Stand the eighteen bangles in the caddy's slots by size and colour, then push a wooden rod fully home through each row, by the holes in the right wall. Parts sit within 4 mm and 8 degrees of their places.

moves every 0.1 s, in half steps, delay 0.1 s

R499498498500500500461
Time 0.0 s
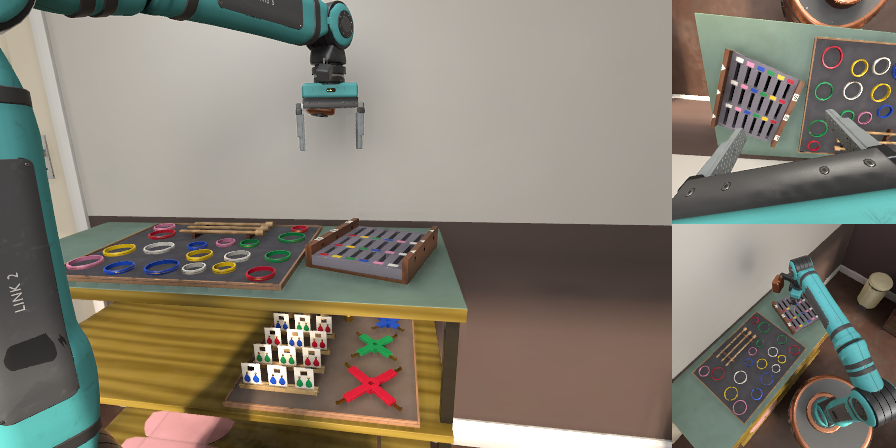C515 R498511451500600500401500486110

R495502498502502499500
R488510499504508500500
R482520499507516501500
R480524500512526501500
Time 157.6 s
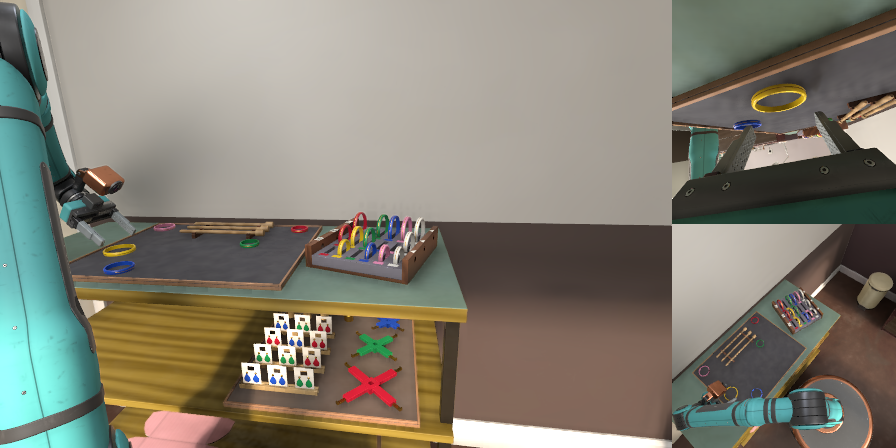C515 R361564473575561475531500595083

R502540499
R502536499
R502522499
R502512499
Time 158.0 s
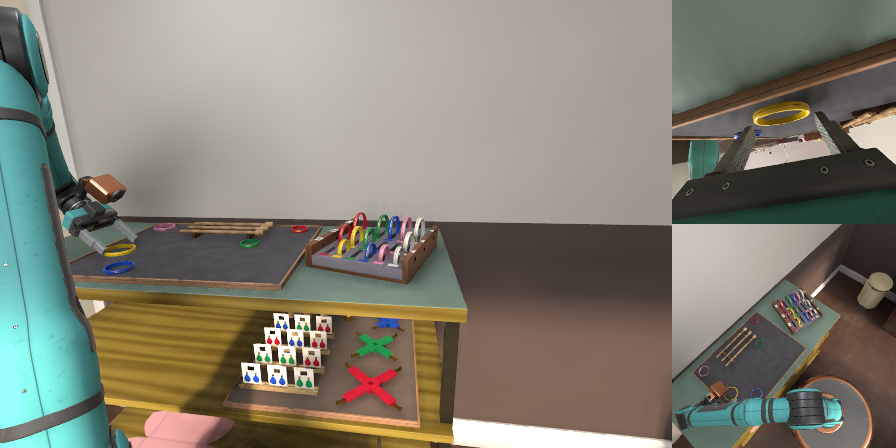C515 R361570473575562476531500595083

hold
hold
R502500499500500500488
hold
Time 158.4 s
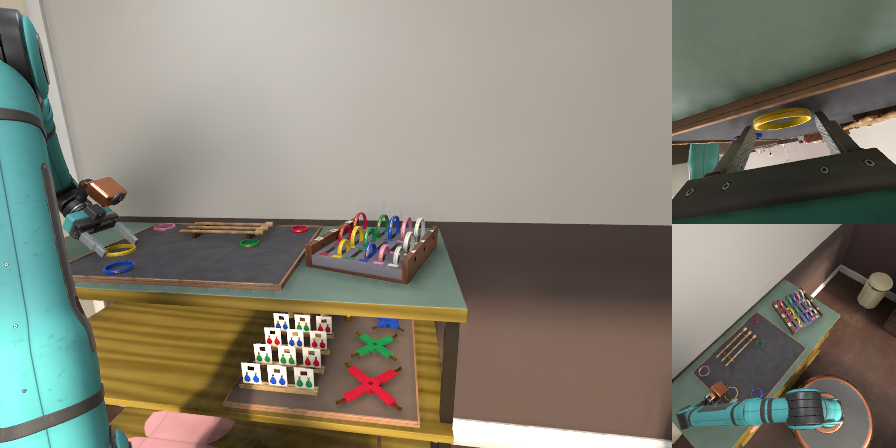C515 R361571473575562476531500595083

hold
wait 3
R511484499501502502500
R524468500502502504500
R551452501503502512500
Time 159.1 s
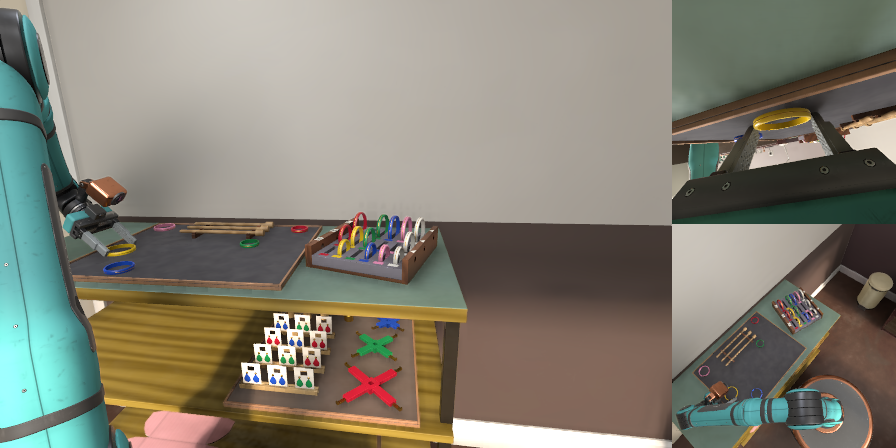C515 R361570473575562475531500595072

R579446503506502517500
R608450505508502523500
R627456508509504524500
R638464509510504526500
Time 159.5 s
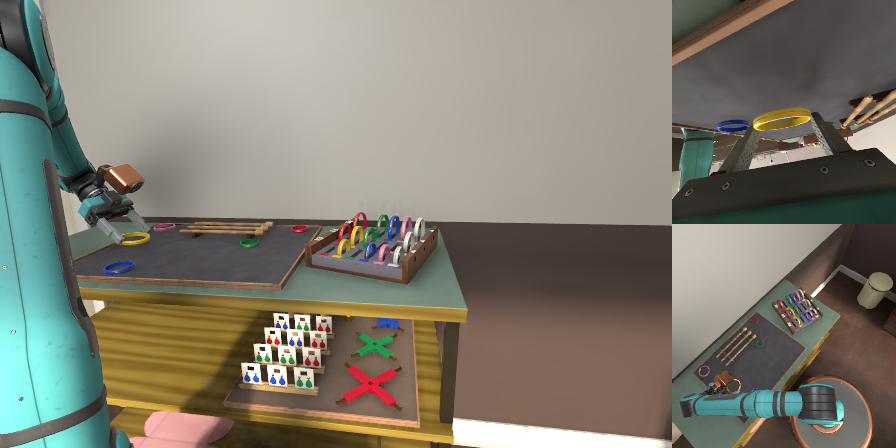C515 R374563474568569476533500595072

R643470509511504528500
R645474508511502528500
R646474510511502528500
R646476510511502528500
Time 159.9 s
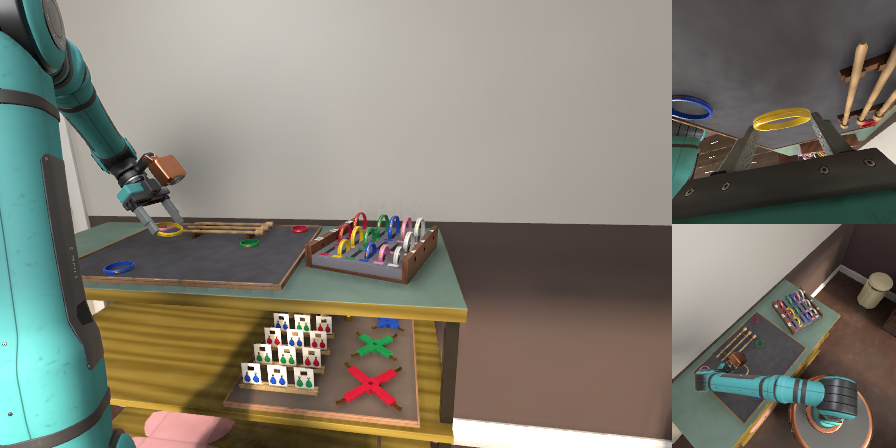C515 R396558475556580479535500594072

R646476510511504528500
R646476510513504527500
R646474510513504527500
R646474510513504527500
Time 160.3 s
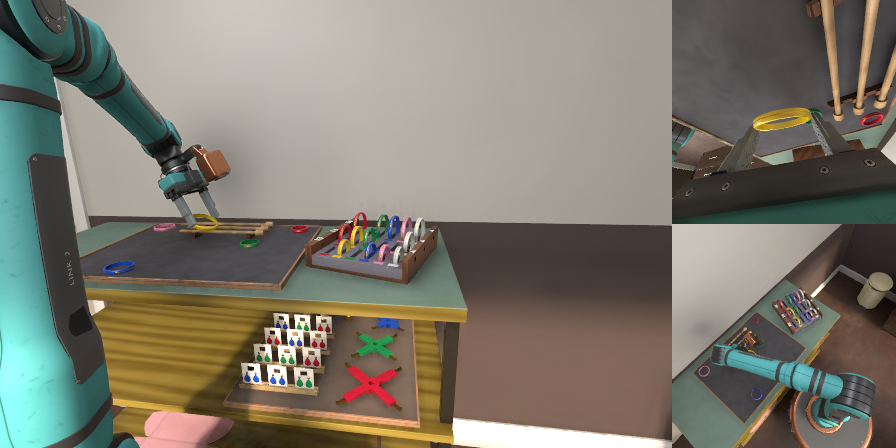C515 R419555477542589483537501593072

R644474511513504527500
R644476511513504527500
R644476511512504525500
R645476508512504525500
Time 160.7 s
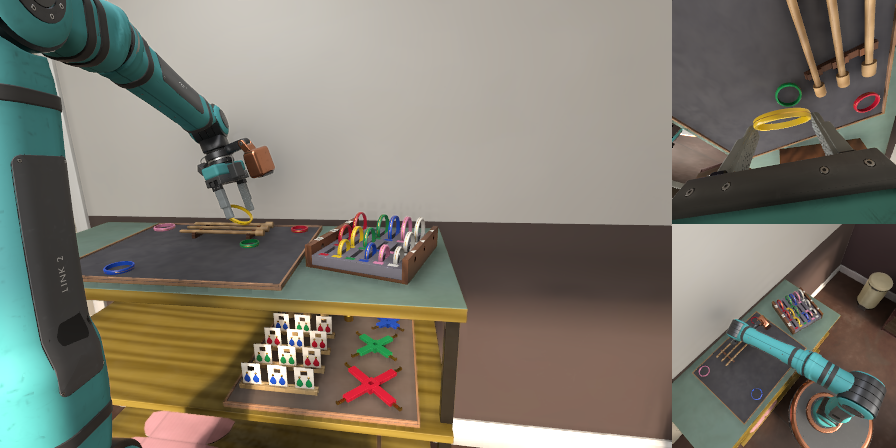C515 R441551478528595488539500592072

R645476508512504525500
R646476510513504527500
R644476511513502527500
R644476511513504527500
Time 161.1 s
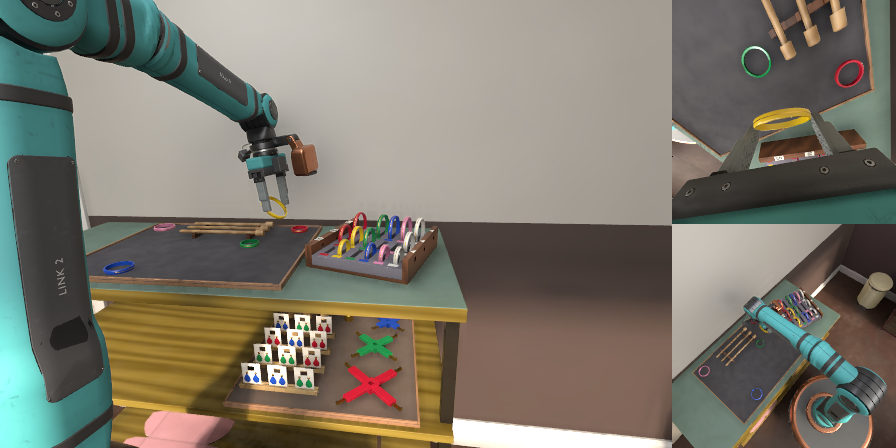C515 R464548480513599494541500591072

R643476509512504525500
R643476509514504525500
R643476509514504525500
R643480509514504526500
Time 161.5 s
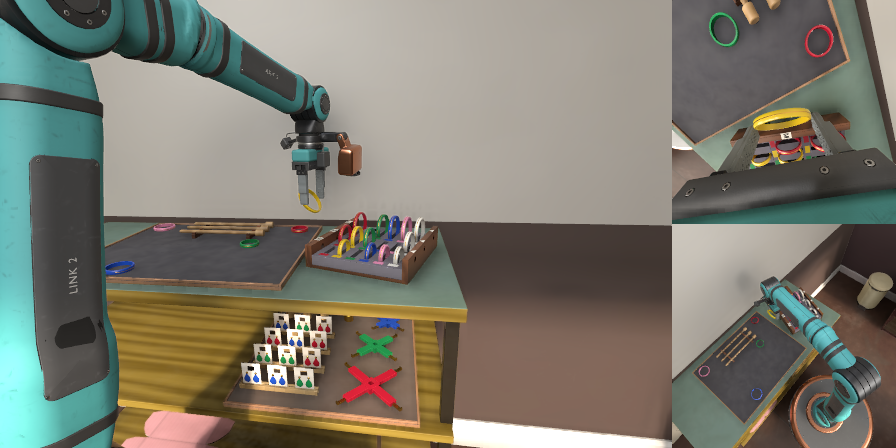C515 R487545481498600501542501591072

R643490509514504526500
R640512508513504527500
R629536509514504525500
R604560507511504524500
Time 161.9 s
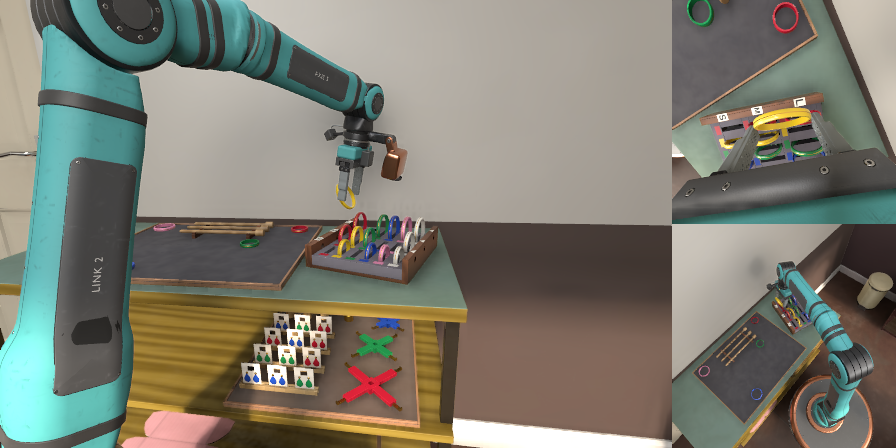C515 R510544483483598508544500590072

R575576505511504519500
R543574502509502516500
R520562500507502510500
R505538497
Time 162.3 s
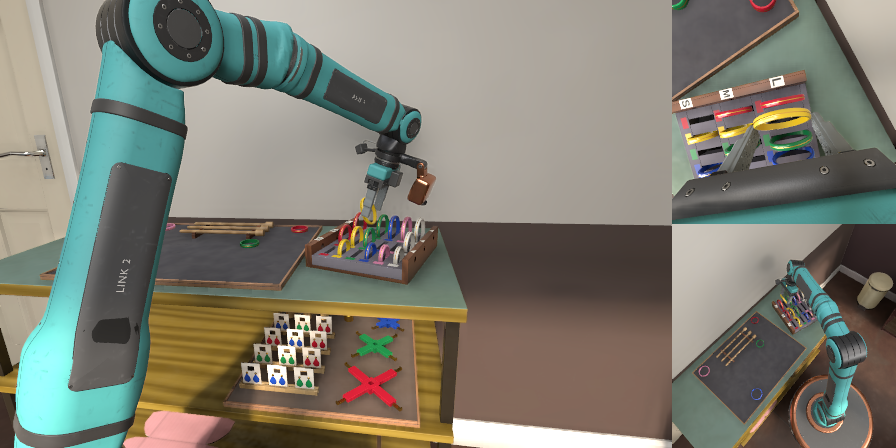C515 R522556484472595514546500589072

hold
R499504498500500500500
hold
hold
hold
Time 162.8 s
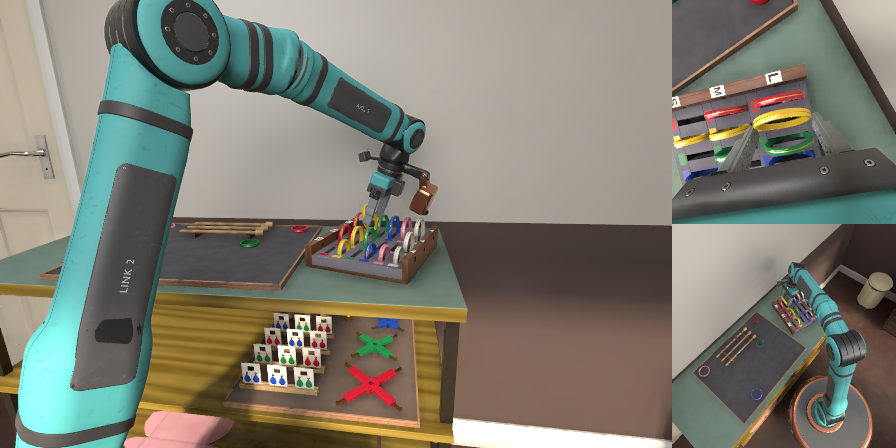C515 R523559484471594515546500589072

hold
R497496497
R494494496
hold
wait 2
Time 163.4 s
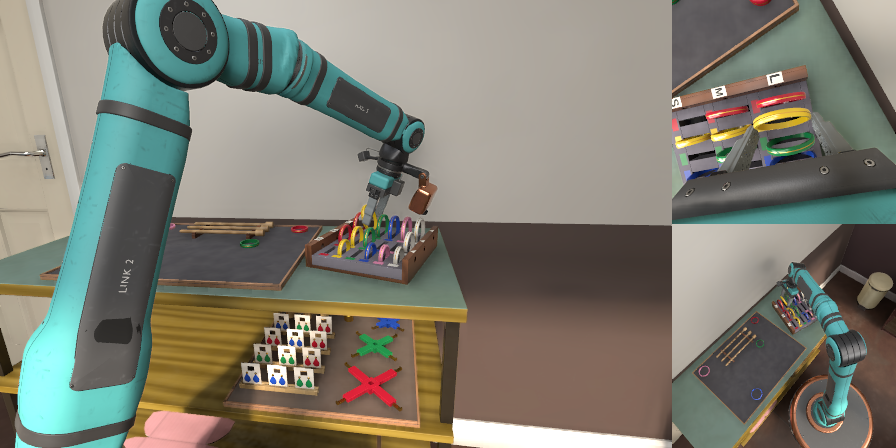C515 R522559484471594515546500589072

R499498498
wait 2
R496498502
R495500503
R491502504
R490504502
R490506502
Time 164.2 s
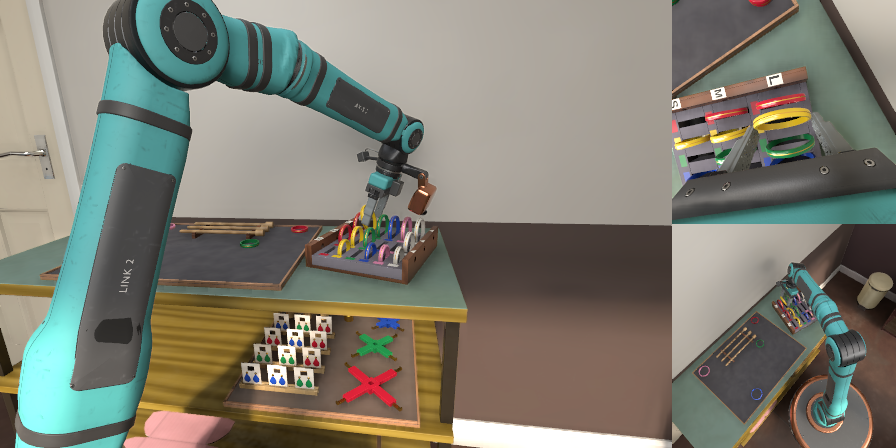C515 R522559484471594515546500589072

R490506502
R494506501
R497504499499500498500
R505504496497500493500
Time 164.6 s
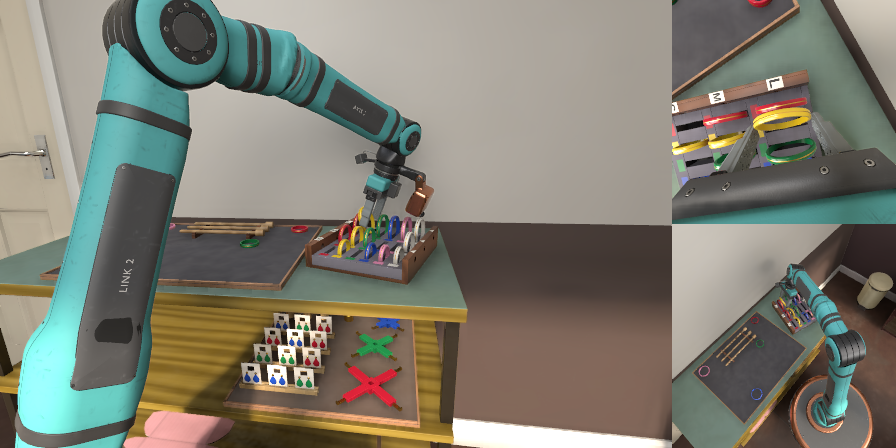C515 R520561485471594515546500589073

R510502493494500487500
R515500489492500482500
R516498488488500475500
R515500489487500471500
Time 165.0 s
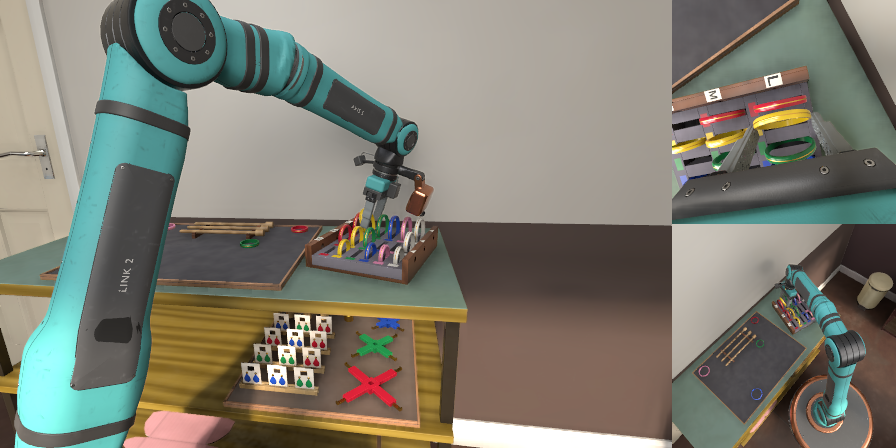C515 R521562484476596513546500589073

R510504493487500471500
R505508496487500473500
R501512497488500475500
R501510497490500478500
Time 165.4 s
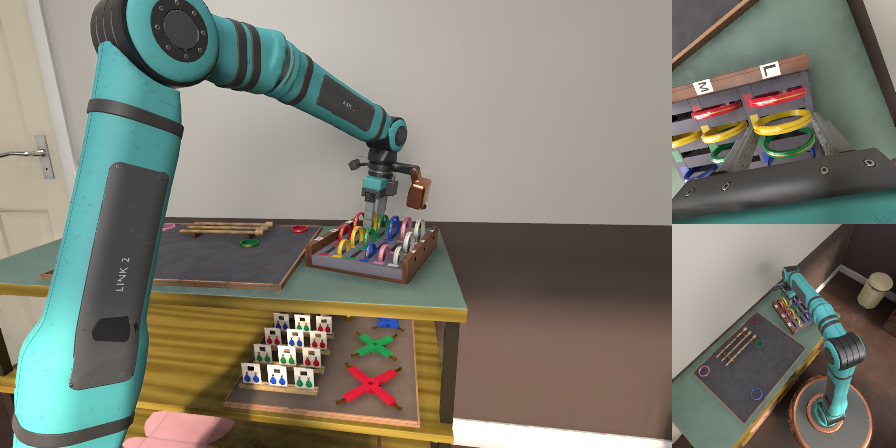C515 R523563483490599505546500589073

R499508498492500484500
hold
hold
hold
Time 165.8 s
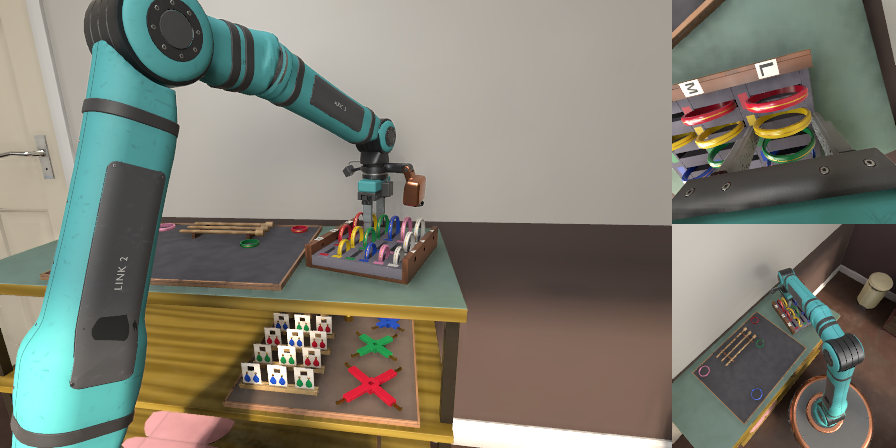C515 R524565483500600501546500589073

hold
R499498498500500500507
hold
hold
hold
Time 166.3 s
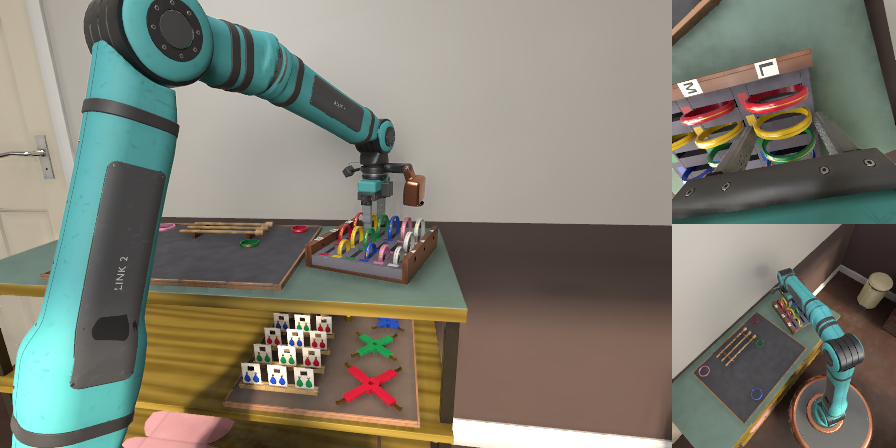C515 R524565483500600500546500589079

R497488497
R497470497499498498500
R489446496497494495500
R479420492495488489500
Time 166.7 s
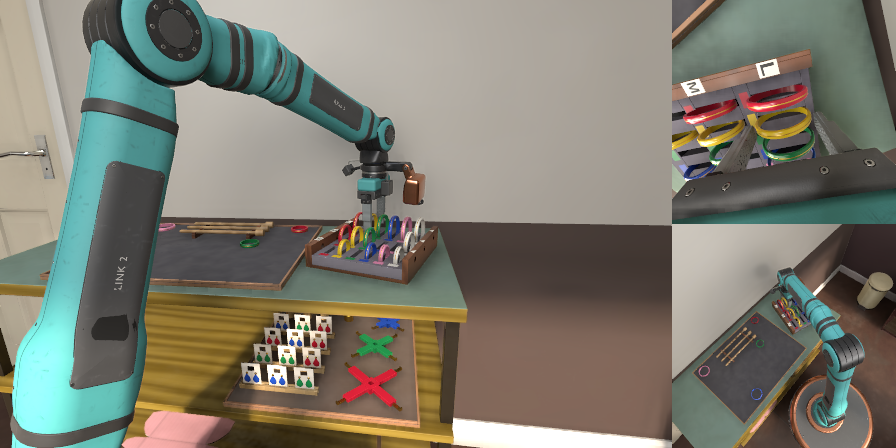C515 R524563483500600500546500589079

R456408485493484485491
R426408477492480482500
R397426468493478479500
R378452464492476477500
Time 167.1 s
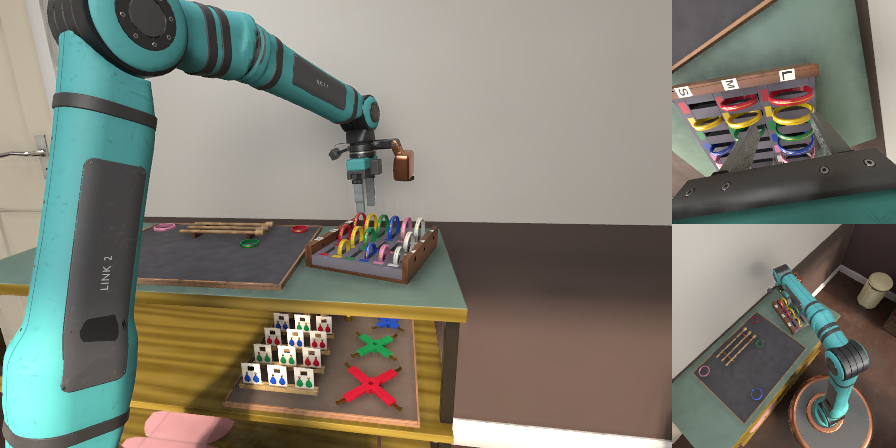C515 R516550481508600497538500593070

R367476460494476477500
R363496460494478477500
R360508459494478478500
R360514459494478478500
